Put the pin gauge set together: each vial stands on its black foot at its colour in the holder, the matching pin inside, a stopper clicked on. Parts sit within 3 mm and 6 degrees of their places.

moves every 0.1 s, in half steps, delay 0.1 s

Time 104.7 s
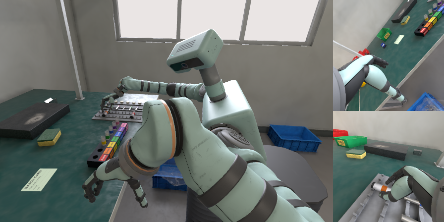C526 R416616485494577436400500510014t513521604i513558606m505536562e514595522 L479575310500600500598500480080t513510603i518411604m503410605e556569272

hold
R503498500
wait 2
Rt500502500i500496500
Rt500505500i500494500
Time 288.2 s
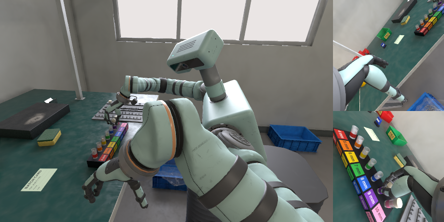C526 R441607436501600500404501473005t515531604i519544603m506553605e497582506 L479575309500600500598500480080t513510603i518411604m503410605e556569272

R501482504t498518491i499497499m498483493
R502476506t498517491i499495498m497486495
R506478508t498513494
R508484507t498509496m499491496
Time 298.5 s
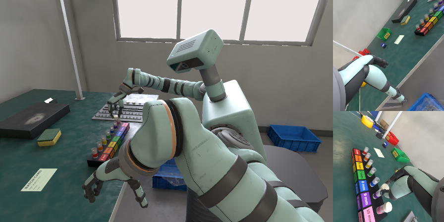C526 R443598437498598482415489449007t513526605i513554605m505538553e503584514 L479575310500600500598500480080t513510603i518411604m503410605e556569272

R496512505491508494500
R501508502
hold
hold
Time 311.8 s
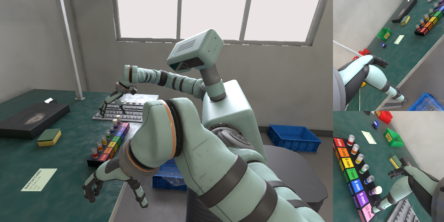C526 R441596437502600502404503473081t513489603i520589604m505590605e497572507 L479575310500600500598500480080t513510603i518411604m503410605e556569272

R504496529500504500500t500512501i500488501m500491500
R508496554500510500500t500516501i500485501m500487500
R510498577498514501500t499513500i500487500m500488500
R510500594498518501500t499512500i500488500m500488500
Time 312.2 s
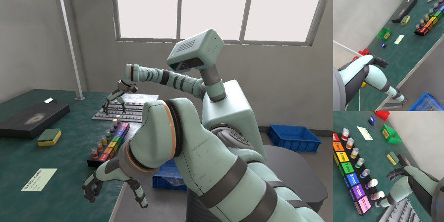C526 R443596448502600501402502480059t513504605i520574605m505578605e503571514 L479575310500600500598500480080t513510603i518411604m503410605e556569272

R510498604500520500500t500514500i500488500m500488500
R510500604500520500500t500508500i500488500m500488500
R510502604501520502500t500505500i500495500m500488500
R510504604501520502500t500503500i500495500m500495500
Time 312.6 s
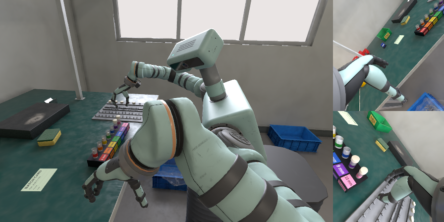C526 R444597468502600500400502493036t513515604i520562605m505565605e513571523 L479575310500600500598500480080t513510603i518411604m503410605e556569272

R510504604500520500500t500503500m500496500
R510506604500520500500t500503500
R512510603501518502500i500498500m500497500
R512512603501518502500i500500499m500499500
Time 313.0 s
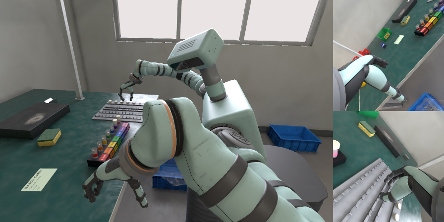C526 R447598491501600500400501508029t513518605i520559605m505560605e527570532 L479575310500600500598500480080t513510603i518411604m503410605e556569272

R512516603500520500500t500504500i500498500m500498500
R511522599500520500500t500501500i500501500m501500500
R510528590501518502500
R506530565501512502500m500501500
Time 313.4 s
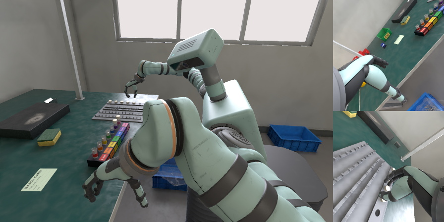C526 R449603513501600499402501522026t513520605i520558605m505558605e539569536 L479575310500600500598500480080t513510603i518411604m503410605e556569272

R504526539501508502500
R504520519
R503514508
R501506502
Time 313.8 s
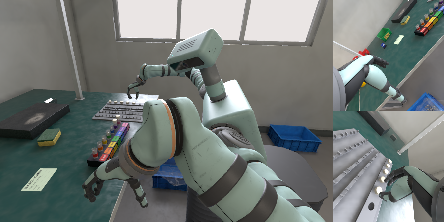C526 R450609521500600500404500527027t512520605i520559605m505559605e544569538 L479575310500600500598500480080t513510603i518411604m503410605e556569272

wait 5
R502496499
hold
hold
hold
R503510498
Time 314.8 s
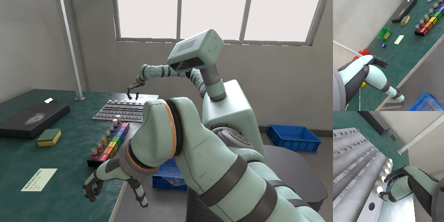C526 R450610521500600500404500527027t512520605i520559605m505559605e544569538 L479575310500600500598500480080t513510603i518411604m503410605e556569272

R503522498
R502524499499502498500
R502520499
R503512500
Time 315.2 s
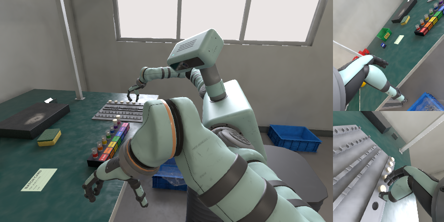C526 R450614521500600500404500528027t512520605i520559605m505559605e543571538 L479575310500600500598500480080t513510603i518411604m503410605e556569272

R503506500
hold
hold
hold
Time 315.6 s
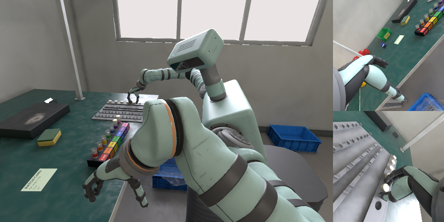C526 R450616521500600500404501528027t512520605i520559605m505559605e543571538 L479575310500600500598500480080t513510603i518411604m503410605e556569272

Rt500505500i500495500m500495500
hold
Rt500505500i500495500m500495500
Rt500504500i500495500m500495500
Rt500504500i500495500m500495500
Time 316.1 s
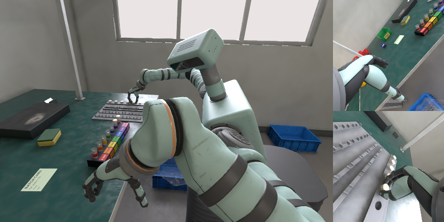C526 R450616521500600500404500528018t513524605i520554605m505555605e543571538 L479575310500600500598500480080t513510603i518411604m503410605e556569272

Rt500499500i500495500m501500500
Rt500503499i500499499m500498499
Rt501509497i499497499m500496498
Rt501514496i499496498m499494497
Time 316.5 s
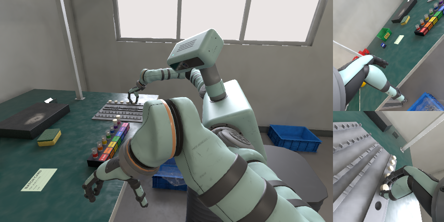C526 R450616521500600500404500528016t513524605i520552605m506553605e543571538 L479575310500600500598500480080t513510603i518411604m503410605e556569272

Rt501511497i499496499m500495498
hold
hold
R502486499i499495498
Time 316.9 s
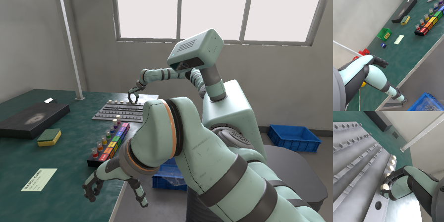C526 R450616521500600500404500528014t513526604i520552605m506553605e543571538 L479575310500600500598500480080t513510603i518411604m503410605e556569272

R500468497
R499446476500494500500t501511497m499494498
R497424440500488500500
R494420408500482500500
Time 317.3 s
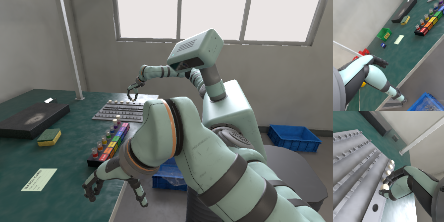C526 R449608517500600500403500525014t513526604i520552605m505553605e543570537 L479575310500600500598500480080t513510603i518411604m503410605e556569272

R491432384500478500500t501512497i499495499
R490450373500474500500t501513496i499494498m500494497
R489462368500474500500
R491470367500474500500m500493497
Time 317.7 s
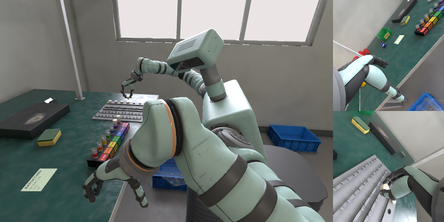C526 R447595491500600500400500508014t513526604i520552605m505553605e530569533 L479575310500600500598500480080t513510603i518411604m503410605e556569272

R491478364499472498500
R491484364497472500500
R491490364498472501500
R491498364498472501500
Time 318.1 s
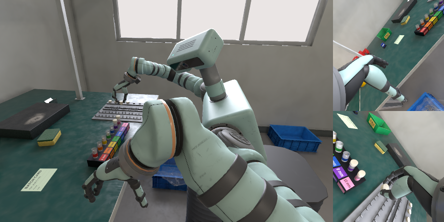C526 R444591461501600501401501487014t513526604i520552605m505553605e512569523 L479575310500600500598500480080t513510603i518411604m503410605e556569272

R491506364497474500500
R492518379498476501500
R493532400498480501500
R495536434498486501500
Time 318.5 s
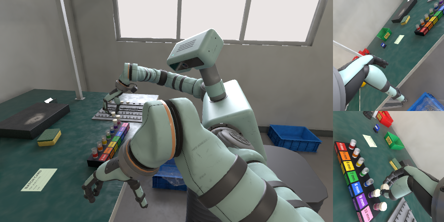C526 R441594433501600501405501468014t513526604i520552605m505553605e497571506 L479575309500600500598500480080t513510603i518411604m503410605e556569272

R499530471
R502518496
R502506503
hold
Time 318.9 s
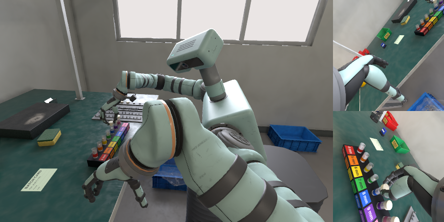C526 R441600427501600501407501464014t513526604i520552605m505553605e493575500 L479575310500600500598500480080t513510603i518411604m503410605e556569272

R501498502
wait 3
R502496503
hold
R502498503
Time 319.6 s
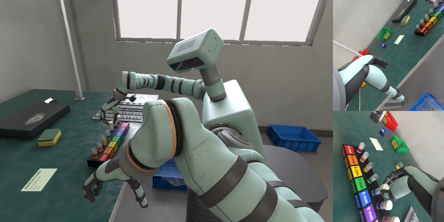C526 R440600427501600501407501464014t513526604i520552605m505553605e493575500 L479575310500600500598500480080t513510603i518411604m503410605e556569272

Rt500513496m500494498
hold
hold
R504500502498498501500
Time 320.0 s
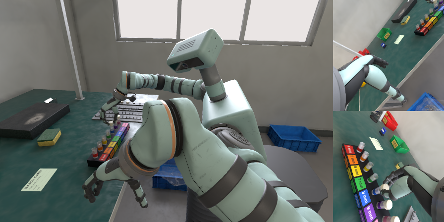C526 R440601427501600501407501464014t513526604i520552605m505553605e493576500 L479575310500600500598500480080t513510603i518411604m503410605e556569272

R504502502
R502502503498500501500
R503502500
R503504500
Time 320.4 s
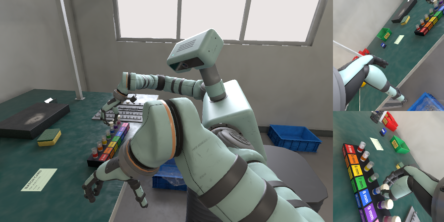C526 R440602427500600500407500464014t512526604i520552605m505553605e493577501 L479575310500600500598500480080t513510603i518411604m503410605e556569272

R503504500
hold
hold
hold
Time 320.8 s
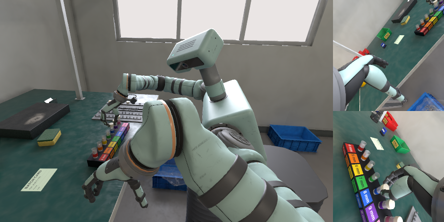C526 R441603427500600499407500464014t512526604i520552605m505553605e493577501 L479575310500600500598500480080t513510603i518411604m503410605e556569272

R502500503t500507498i499497499m500496499
Rt501500500i500499500m500499500
R503500500t500499500i500501500m500501500
R503498500t500499500i500502500m500502500
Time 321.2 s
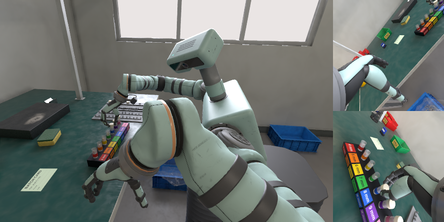C526 R441603427500600499407500464016t513525604i520552605m505553606e494578502 L479575310500600500598500480080t513510603i518411604m503410605e556569272

R501492502t500498500i500503500m500503500
R501484502t500497500i500503500m500503500
R503482500t500496500i500505500m500504500
R500482500
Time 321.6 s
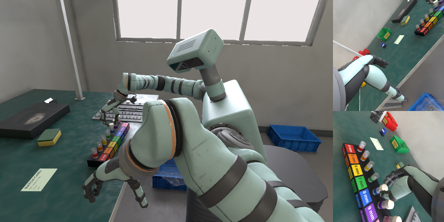C526 R440602427500600499407500464021t512522605i520555605m505557606e493577501 L479575310500600500598500480080t513510603i518411604m503410605e556569272

R493486498502500496500
R486490495502500493500
R481494494504500492500
R480498493504500492500
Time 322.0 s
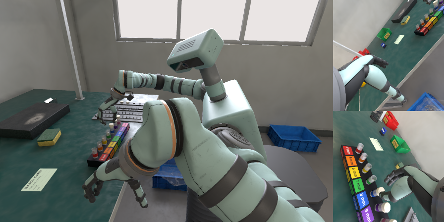C526 R438600426504600501407504464026t512520604i520559605m505559606e492575499 L479575310500600500598500480080t513510603i518411604m503410605e556569272

R488500497
hold
hold
hold
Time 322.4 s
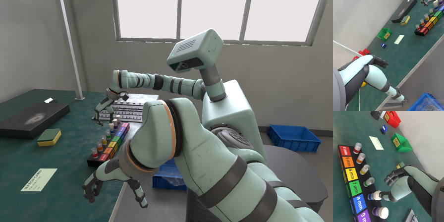C526 R436600425507600502407507464026t512520604i520559605m505559606e490574495 L479575310500600500598500480080t513510603i518411604m503410605e556569272

R501500502
R500502500
R501504502
R503506500
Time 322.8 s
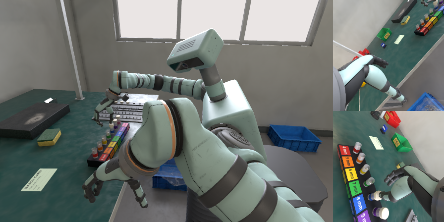C526 R435601425507600502407507464026t512520604i520559605m505559606e490574495 L479575310500600500598500480080t513510603i518411604m503410605e556569272

R503508500
R501512502t500499500
R502516503
R501520504
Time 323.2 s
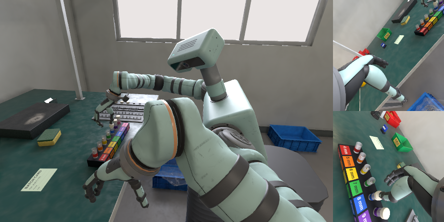C526 R436601425507600502407507464027t512520604i520559605m505559606e490575495 L480575310500600500598500480080t513510603i518411604m503410605e556569272

R500520503
R500522503
R500524503t501499501
R500522503
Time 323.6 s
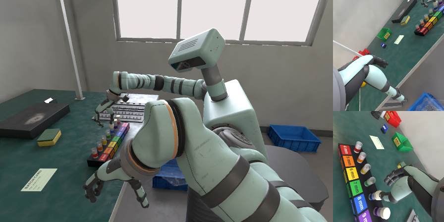C526 R436601425507600502407508464027t512520604i520559605m505559606e490575495 L480575310500600500598500480080t513510603i518411604m503410605e556569272

R501514502
R501504502t501499502
R501490502t501499502
R504480502
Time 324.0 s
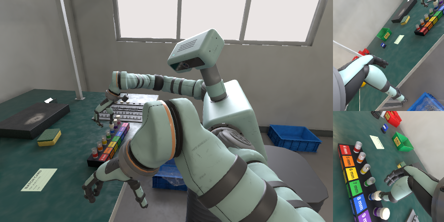C526 R435601425508600503407508464028t513519605i520559605m505559606e490575495 L479575310500600500598500480080t513510603i518411604m503410605e556569272

R504480502
Rt500501499
hold
Rt499501499
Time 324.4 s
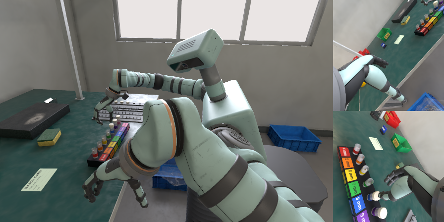C526 R435599425507600502407507464027t513519605i520559605m505559606e490573495 L479575310500600500598500480080t513510603i518411604m503410605e556569272

hold
hold
R505490516500502500500
R505482536500506500500
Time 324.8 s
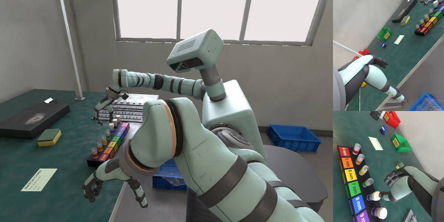C526 R435599426507600502407507464027t513520605i520559605m505559606e490573495 L479575310500600500598500480080t513510603i518411604m503410605e556569272

R505482574500514503500
R506486608500520503500e539504569
R506492625500524503500e548506574
R507496630501526502500e554504572
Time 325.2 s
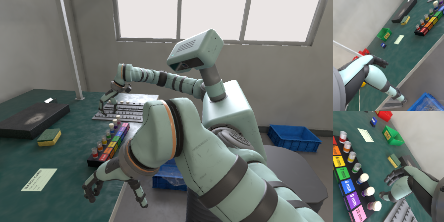C526 R436596444505600501403505475027t513520605i520559605m505559606e496572506 L479575310500600500598500480080t513510603i518411604m503410605e556569272

R505498631501526502500
R505502631501524502500
R507504630500524503500
R507508630500526503500
